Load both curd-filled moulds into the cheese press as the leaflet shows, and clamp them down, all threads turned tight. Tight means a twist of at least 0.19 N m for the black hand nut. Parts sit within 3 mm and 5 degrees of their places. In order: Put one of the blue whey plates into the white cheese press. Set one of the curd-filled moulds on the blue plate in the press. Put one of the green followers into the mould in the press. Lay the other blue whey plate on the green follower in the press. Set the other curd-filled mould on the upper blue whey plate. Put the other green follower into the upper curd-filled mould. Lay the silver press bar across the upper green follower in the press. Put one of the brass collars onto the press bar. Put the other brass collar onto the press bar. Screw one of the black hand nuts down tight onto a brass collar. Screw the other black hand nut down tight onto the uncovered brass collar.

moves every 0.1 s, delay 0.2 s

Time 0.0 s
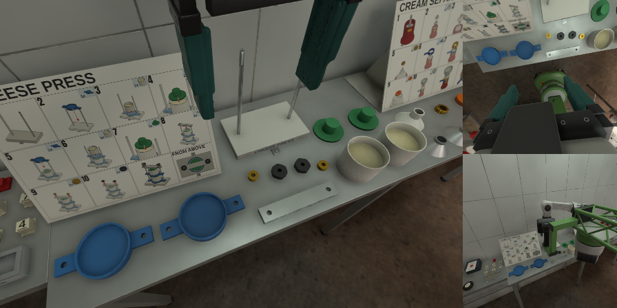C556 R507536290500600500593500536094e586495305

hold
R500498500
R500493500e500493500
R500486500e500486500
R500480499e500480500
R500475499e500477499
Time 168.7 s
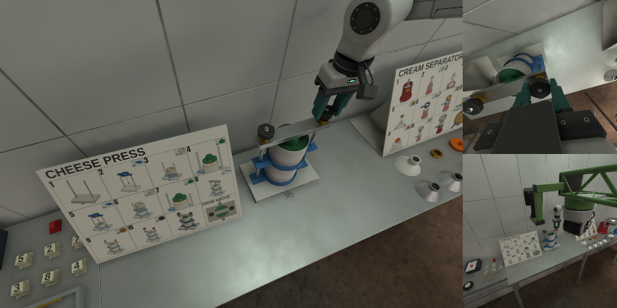C555 R563599348500600500600500500041e618510295

R501501500500562500500
R501501500500562500500
R501501499500562500500
R500501499500563500500
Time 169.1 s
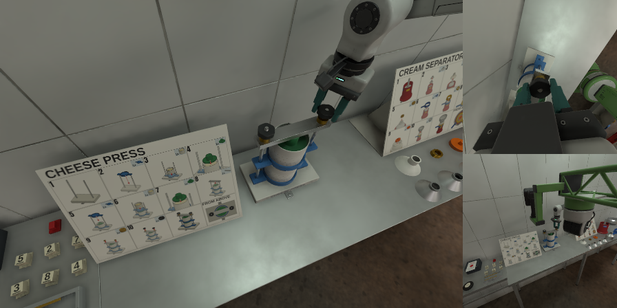C555 R563599348500600500563500422041e616505296

R500501499500562500500
R500501499500562500500e492485501
R501501498500562500500
R500501498500562500500
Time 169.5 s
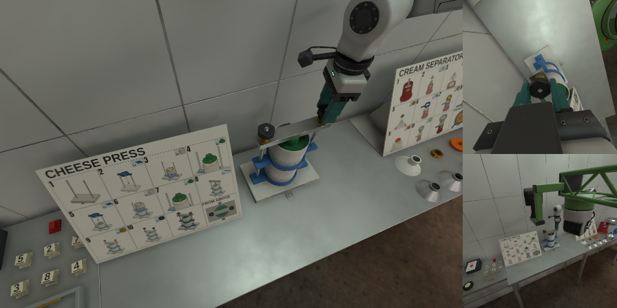C555 R563599349500600500479500402041e613501296

R500501498500562500500
R500501498500562500500
R500501498500562500500
R500501498500560500500
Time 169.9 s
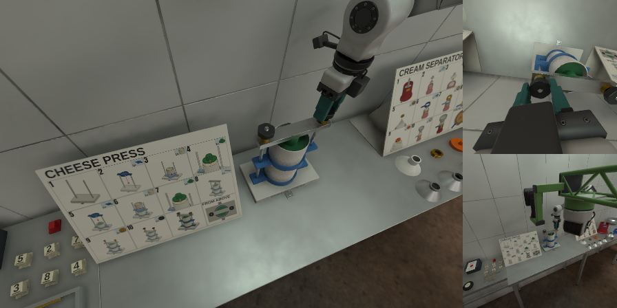C555 R563599349500600500411500455041e610495297

R499501498500558500500e493492501
R499501498500556500500e496496501
R499501498500556500500e501501500
R499501498500556500500
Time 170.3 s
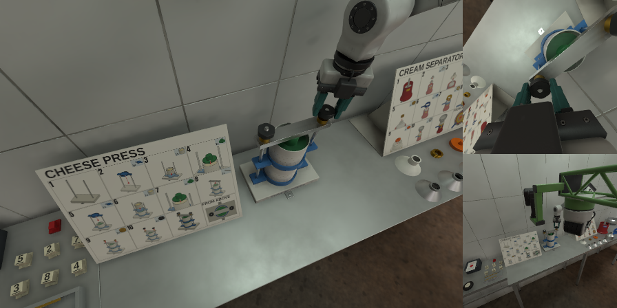C555 R563599349500600500407500538041e607492298

R499501498500557500500e500500500
R499501498500557500500e503504500
R499501499500556501500
R499501499500556501500e495495501
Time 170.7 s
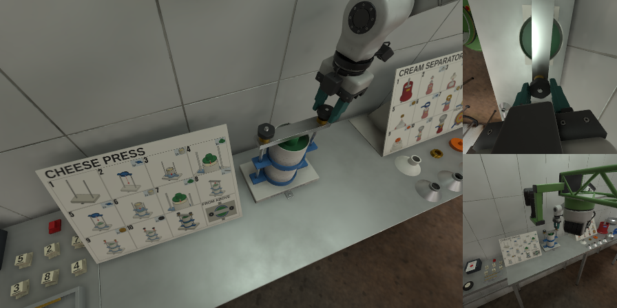C555 R563599349501600500464500593041e607492298

R498501499500559501500
R498501499500546500510e496496501
R498501499500502500508e517520498
R498501499500461501500e534541494
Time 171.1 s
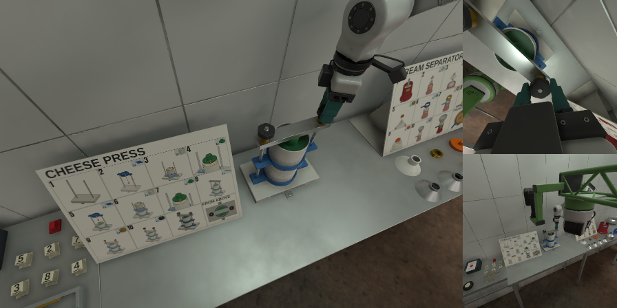C555 R564600349501600500543500590041e604490298

R499501499500442501500e530540494
R499501499500438501500
R500500500500437500500
R501499500500438500500
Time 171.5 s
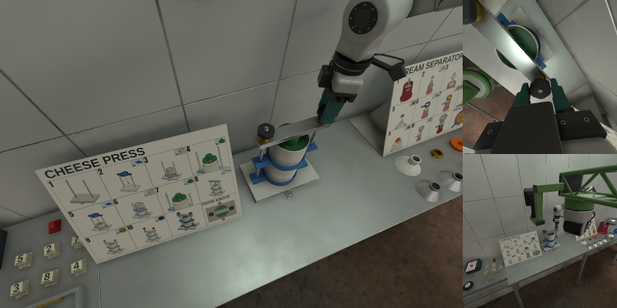C555 R563600348500600500493500600050e614503296

R501500500500438500500
R501500500500438500500
R500500500500438500500
R500499500500439500500
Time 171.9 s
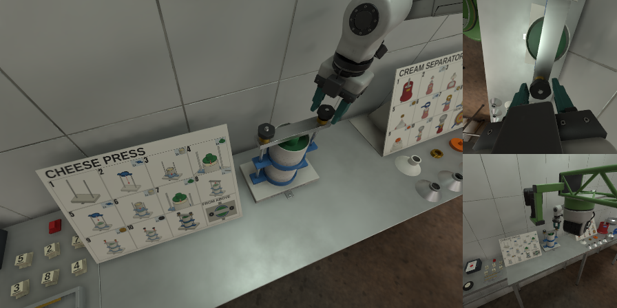C555 R563600348500600500417501556049e617507296

R500499500500439500500
R500500500500439500500
R500500500500438500500
R500500500500438500500
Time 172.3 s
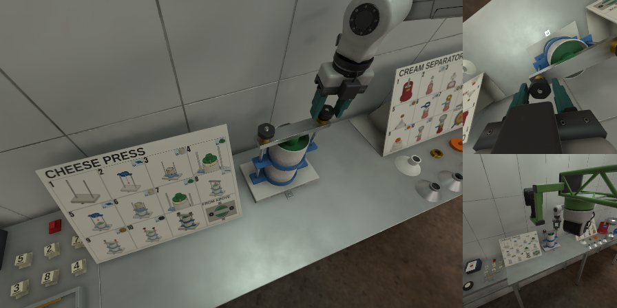C555 R563600348500600500404500471049e619511295

R500500499500438500500
R500499500500439500500
R500499500500439500500
R500500500500438500500
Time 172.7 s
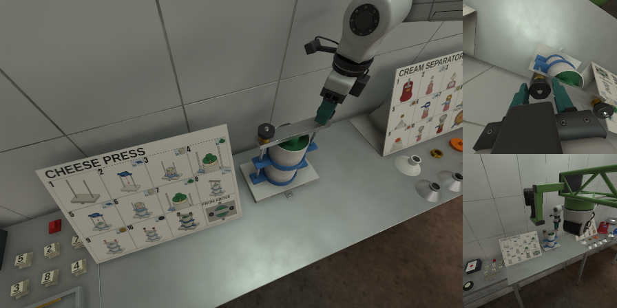C555 R563600348500600500462500407049e620514295

R500500500500438500500
R500500500500439500500
R500500500500439500500
R500500499500438500500
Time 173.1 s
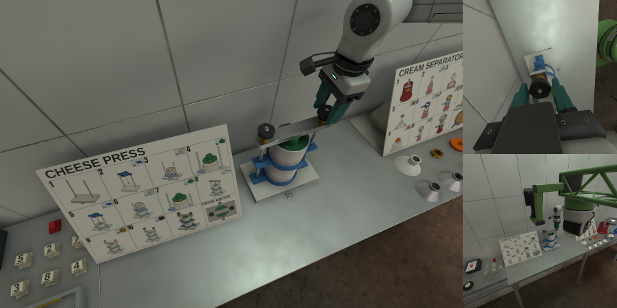C555 R563600348500600500548500412049e621517294

R500499500500438499500
R500499500500438499488
R500500500500439500500
R501500499500446500500
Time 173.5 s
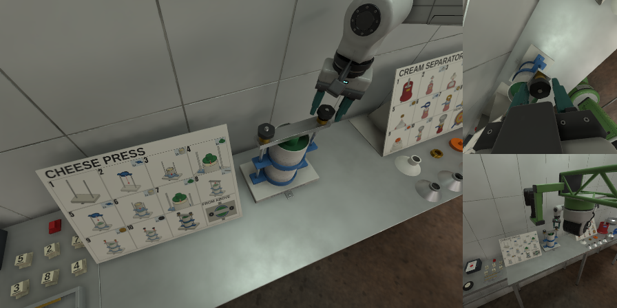C555 R563600348500600500598500482049e621518294

R500500500500468500500
hold
hold
R500500500500500500500
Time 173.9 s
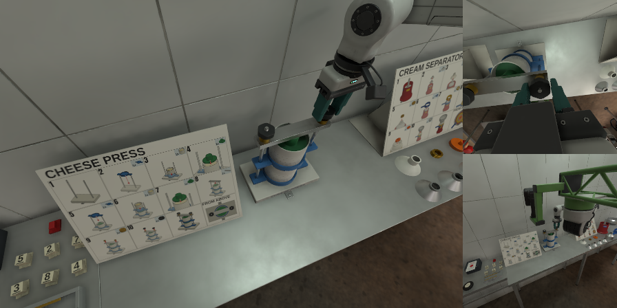C555 R563600348500600500591500542041e622520294

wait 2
R500500500500525500500
R500500500500549500500
R500500500500560500500
R500500500500561500500
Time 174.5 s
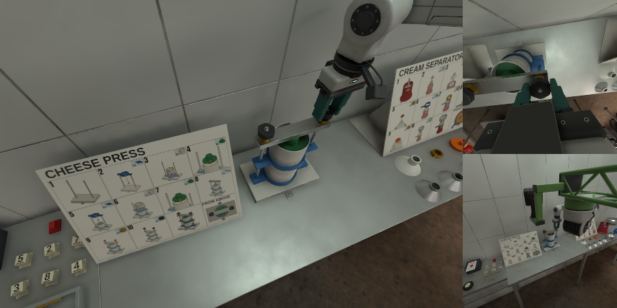C555 R563600348500600500598500521041e621519294

R500500500500562500500
R500500500500562500500
R500500500500561500500
R501500500501561500500
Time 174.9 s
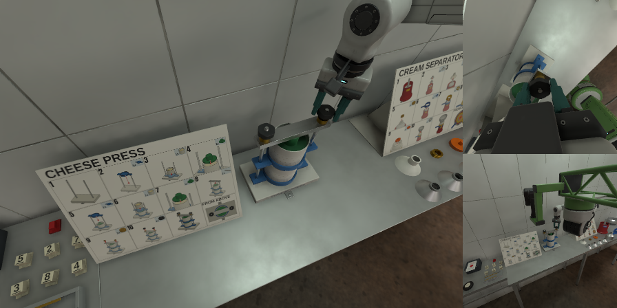C555 R563600348500600500578499438041e621517295

R501500500501561500500
R501500500500562500500
R501500499500562500500
R501500499501561500500
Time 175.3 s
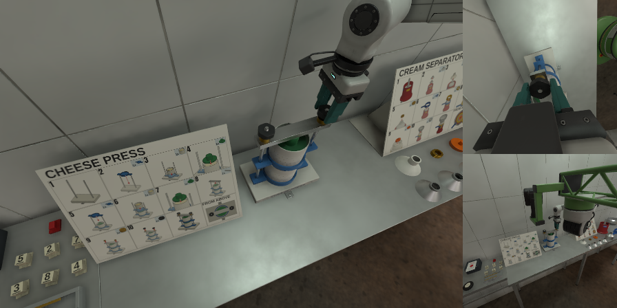C555 R563600348500600500502500400041e620515295

R501500499501561500500
R501500499500562500500
R501500499500562500500
R500500498500561500500
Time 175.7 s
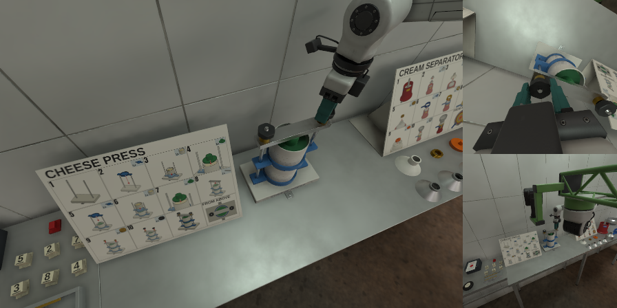C555 R563600349500600500423500436041e619512295

R500500498500561500500
R500500498500561500500
R500500498500561500500
R500500498500561501500
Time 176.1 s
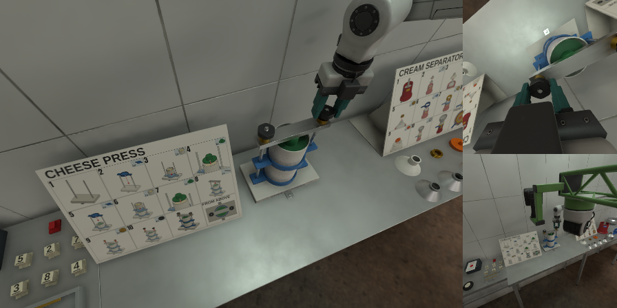C555 R563600349500600501402500519041e618509295

R499500498500561501500
R499500498500562501500
R499500498500562501500
R499500499500561501500
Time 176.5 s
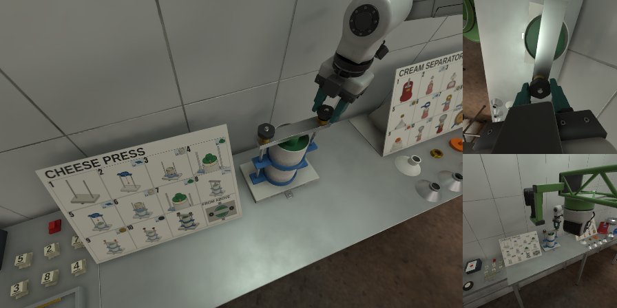C555 R564600349501600500452500588041e616505296

R499500499500561501500
R499500499500553500510
R499500499500512500507
R499500499500467500500
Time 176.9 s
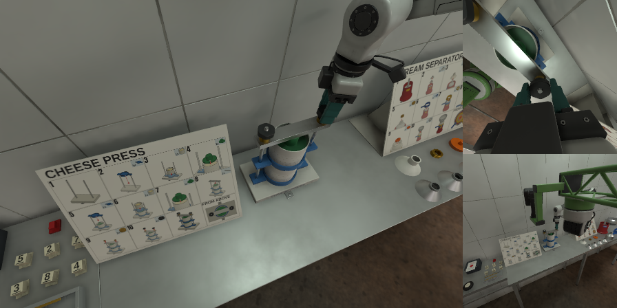C555 R564600348500600500537500593041e613501297

R499500499500443500500
R499500500500438500500
R500499500500438500500
R501499500500439500500
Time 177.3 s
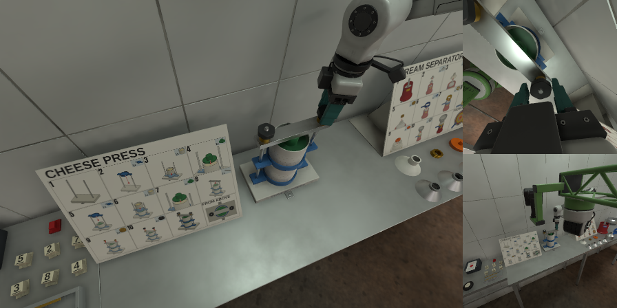C555 R563600348500600500494500600048e615504296

R501500500500439500500
R500500500500439499500
R500500500500439500500
R500499500500439500500
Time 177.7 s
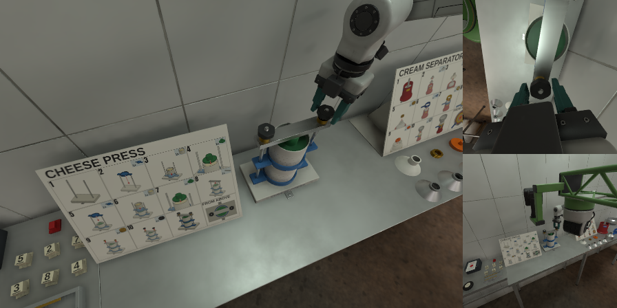C555 R563600348500600500419500558048e617508296

R501500500500438500500
R500500500500438500500
R500500500500439500500
R500499500500439500500
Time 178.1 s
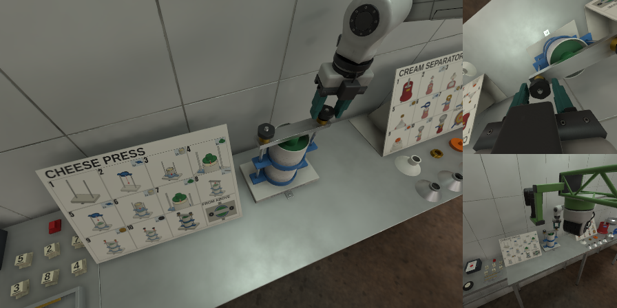C555 R563600348500600500404500473048e619512295

R500499500500439500500
R500499500500439500500
R500500499500438500500
R500500499500438500500
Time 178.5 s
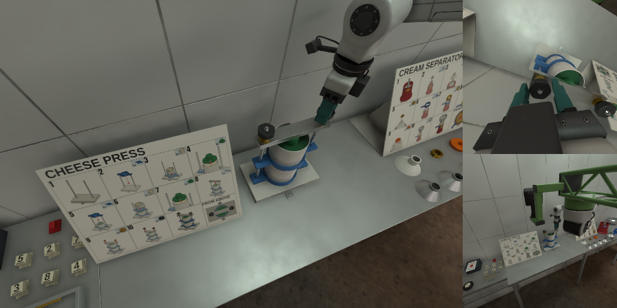C555 R563600348500600500459500409048e620515295

R500500500501439500500
R500500500500439500500
R500500500500439499500
R500500500500439499500
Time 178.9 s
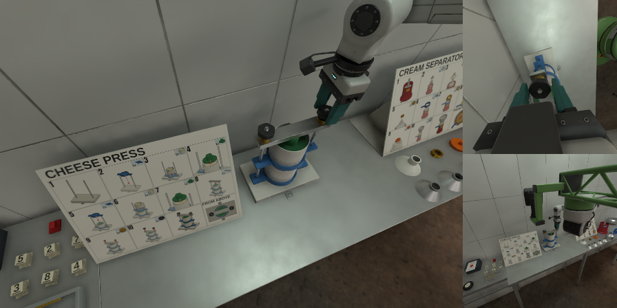C555 R563600348500600500545500411048e621517294

R500499500500438500500
R500499500500438500489
R500500500500439500500
R500500499500443499500
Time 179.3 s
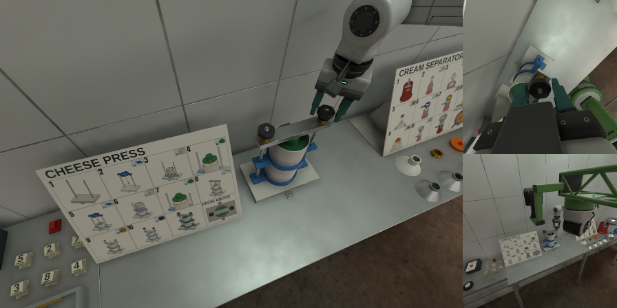C555 R563600348500600500598500479048e621519294

R500500500500463499500
R499499500500485500500
hold
R500500500
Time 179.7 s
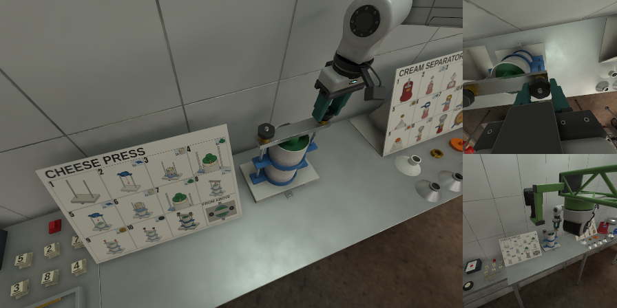C555 R563600348500600500590500543040e622520294

hold
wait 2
R500500500500525500500
R500500500500550500500
R500500500500561500500
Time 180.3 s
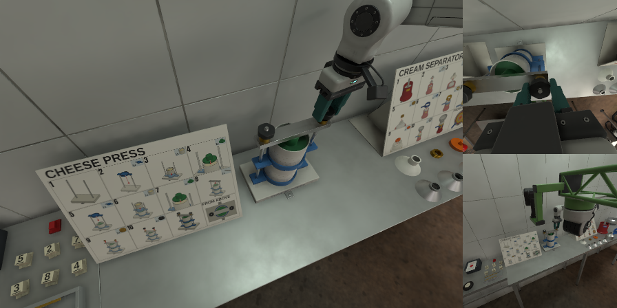C555 R563600348500600500591500541040e621520294

R500500500500561500500
R500500500500561500500
R500500500500562501500
R500500500501562501500
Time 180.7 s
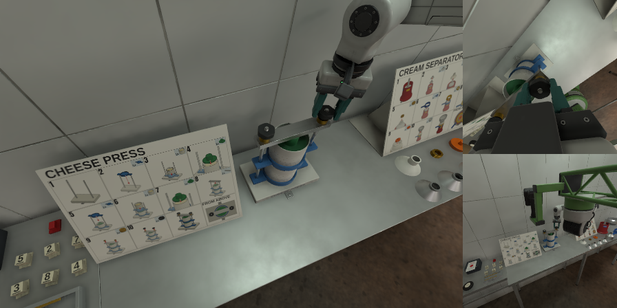C555 R563600348501600500590499457040e621518294

R500500500500562500500
R500500500500561500500
R501500499501561500500
R501500499500561500500
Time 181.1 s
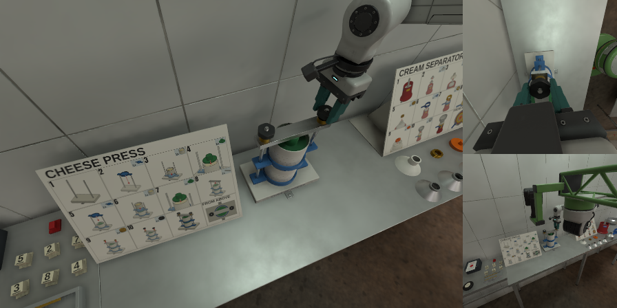C555 R563600348500600500523500403040e620516295

R501500499500562500500
R500500499500562500500
R500500499500562500500
R500500499500561500500
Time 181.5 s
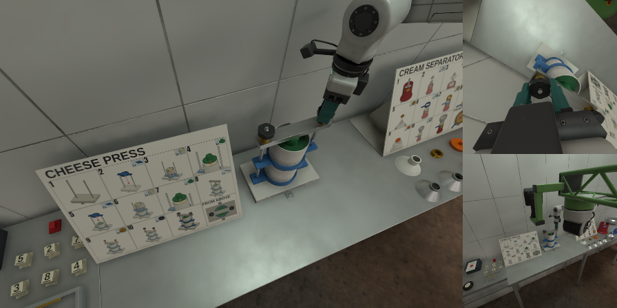C555 R563600349500600500439500420040e619514295

R500500499500561500500
R500500499500562500500
R500500498500562500500
R500500498500561500500
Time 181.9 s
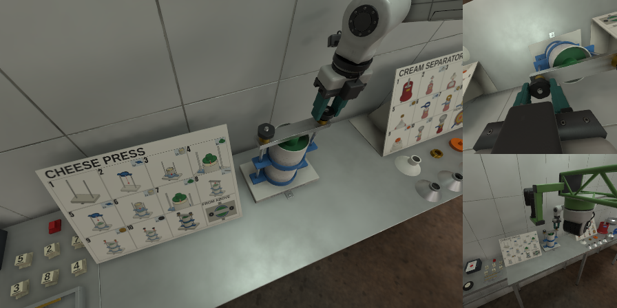C555 R563600349500600500400500497040e618511295

R500500498500561500500
R499500498500561500500
R499500499500562501500
R499500499500562501500
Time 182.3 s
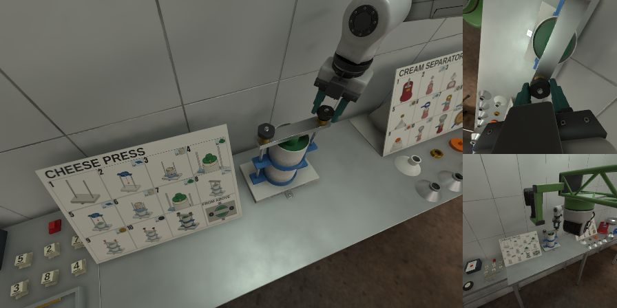C555 R563600349501600500434500575040e617507296

R499500499500561500500
R499500499500561500500
R499500499500553500510
R499500499500512500508
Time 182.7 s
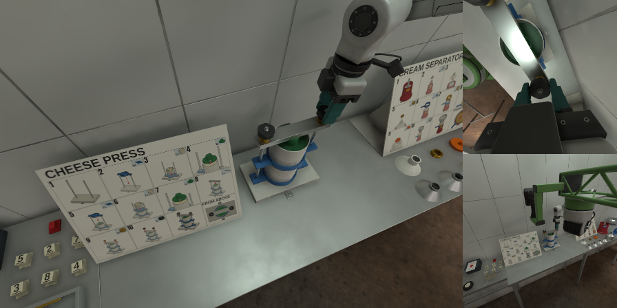C555 R563600348500600500517500599040e614502297

R499500499500468500500
R499500499500444500500
R500499500500438500500
R501499501500438500500
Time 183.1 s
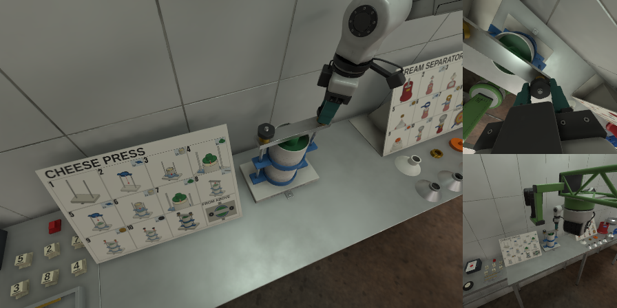C555 R563601348500600500517500598048e615503296

R501500500500438500500
R500500500500438500500
R500500500500439500500
R500499500501439500500
